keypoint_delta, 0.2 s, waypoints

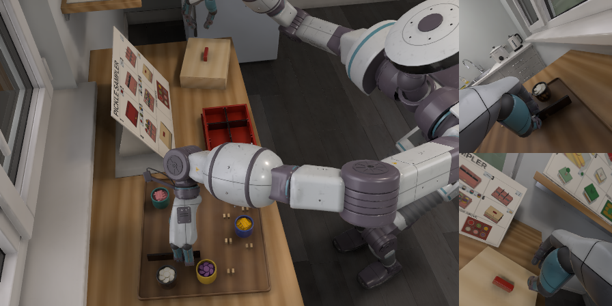R -112 933 1421, -7 100 0, -100 -7 7, 27, tips 22 34 153, 30 82 155, 6 82 154. L -123 1070 569, 1 100 -9, -8 9 99, 0, tips 21 -47 152, 29 -67 154, 6 -67 154. Base. Camera 1102, 0 76 65, 100 0 0

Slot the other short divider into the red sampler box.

R500500499505499500496499501t500500500i500500500m500501500 L503447507t502484495i500510496m500506497 B500500500
